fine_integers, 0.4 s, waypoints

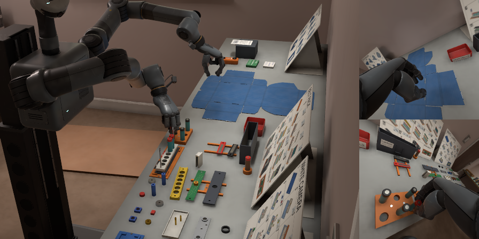R 436 155 901, 0 1 -100, 73 -68 0, 10, tips 16 33 123, 25 62 125, 6 58 124, -13 40 65. L 523 455 1023, 1 0 -100, -89 -46 -1, 24, tips 17 -27 124, 25 -67 125, 6 -67 124, -13 -40 67. Base. Camera 983 -1344 1789, -29 83 -47, 95 31 -3
43573,15525,90138,-28747,-12523,-69,1042,1633,3308,12347,2487,6216,12487,560,5783,12414,-1313,4024,6530,52313,45511,102284,-26768,16326,-100,2368,1679,-2687,12358,2537,-6743,12484,560,-6668,12437,-1310,-4021,6658,0,0,0

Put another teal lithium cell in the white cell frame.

43589,15573,92800,-28745,-12524,-67,0,1823,4415,12042,2389,5442,12301,560,5435,12251,-1314,4009,6125,52319,45488,102269,-26767,16326,-99,2413,1685,-2668,12361,2527,-6738,12485,560,-6674,12434,-1312,-4020,6668,19,0,-2
